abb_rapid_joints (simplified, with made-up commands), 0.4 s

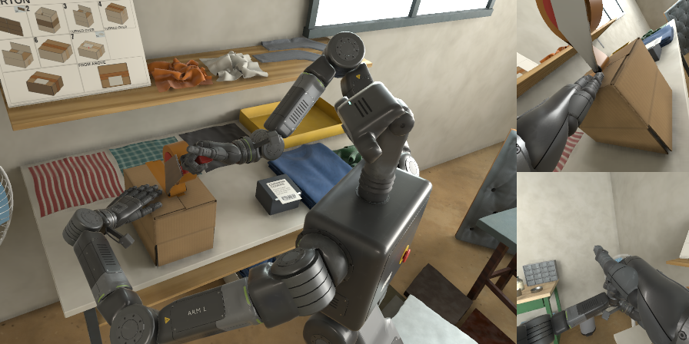R joints 137 14 -128 124 146 40 27, 352 164 1200, -10 89 -44, 76 36 54, 0, tips 67 94 80, 22 43 74, 5 40 70, -11 42 72, -30 55 83. L joints 54 38 -44 72 114 -67 -68, 548 152 936, 8 -45 -89, -17 87 -46, 30, tips 56 -104 75, 27 -144 97, 5 -154 102, -17 -145 97, -40 -123 85. Torso joints 304. Base. Camera -167 723 1805, 42 -68 -60, -80 -59 10
T_ROB_R: MoveAbsJ [137.0,14.4,-127.9,124.1,145.8,40.0,26.6], v10, fine, tool0;
T_ROB_R: g_MoveTo 0.0;
T_ROB_R: Set_thumb [67.1,93.9,79.7];
T_ROB_R: Set_index [21.8,42.5,73.5];
T_ROB_R: Set_middle [4.9,40.3,70.2];
T_ROB_R: Set_ring [-11.4,41.5,71.9];
T_ROB_R: Set_little [-29.5,54.9,82.8];
T_ROB_L: MoveAbsJ [53.9,38.3,-43.8,71.8,113.7,-67.5,-68.4], v10, fine, tool0;
T_ROB_L: g_MoveTo 30.1;
T_ROB_L: Set_thumb [55.9,-103.7,74.6];
T_ROB_L: Set_index [26.9,-143.7,96.6];
T_ROB_L: Set_middle [4.6,-153.9,101.8];
T_ROB_L: Set_ring [-17.5,-144.8,97.3];
T_ROB_L: Set_little [-40.2,-123.1,84.8];
Set_torso [303.9];
Set_base [0.0,0.0,0.0];

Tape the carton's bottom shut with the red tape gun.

T_ROB_R: MoveAbsJ [137.4,11.2,-125.9,128.5,152.3,45.6,20.0], v100, fine, tool0;
T_ROB_R: Set_thumb [65.2,95.8,79.6];
T_ROB_R: Set_index [22.6,43.2,70.1];
T_ROB_R: Set_middle [5.6,42.1,66.1];
T_ROB_R: Set_ring [-11.4,42.0,69.0];
T_ROB_R: Set_little [-29.8,54.6,82.4];
T_ROB_L: MoveAbsJ [53.9,38.3,-44.1,71.9,113.2,-67.5,-68.1], v10, fine, tool0;
T_ROB_L: g_MoveTo 29.2;
T_ROB_L: Set_thumb [56.0,-103.1,75.0];
T_ROB_L: Set_index [26.9,-142.7,97.7];
T_ROB_L: Set_middle [3.6,-152.1,103.5];
T_ROB_L: Set_ring [-16.9,-143.9,98.8];
T_ROB_L: Set_little [-40.0,-122.5,85.5];
Set_base [0.1,-0.2,0.0];
